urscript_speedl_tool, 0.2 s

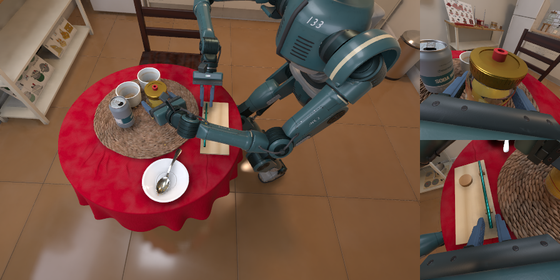R 23 676 585, -1 77 -64, -100 1 4, 24. L -161 623 553, -60 27 75, 78 1 62, 84. Base. Camera 706, 5 85 53, 100 -5 0

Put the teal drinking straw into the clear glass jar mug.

speedl(in_tool([0.001, -0.004, 0.005, 0.00, 0.00, 0.00]), a=5) # right
rq_move(199) # right
speedl(in_tool([0.000, 0.000, 0.000, 0.00, 0.00, 0.00]), a=5) # left
rq_move(106) # left
set_base([0.000, 0.000, 0.00])
